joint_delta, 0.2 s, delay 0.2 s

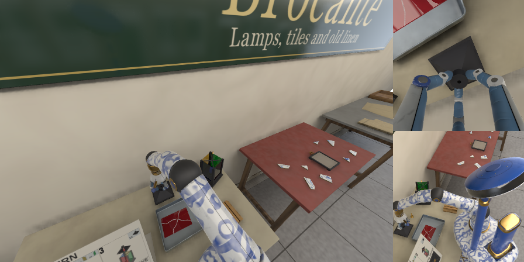R joints -50 58 0 67 0 54 -19, 442 450 78, 0 0 -100, 36 93 0, 27, tips 0 -20 146, 20 12 146, -18 11 146. Torso joints 585. Base. Camera 27 166 825, 80 13 -58, 16 -99 0

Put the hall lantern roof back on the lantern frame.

R556415509550491534427484t500516493i481488490m518489490
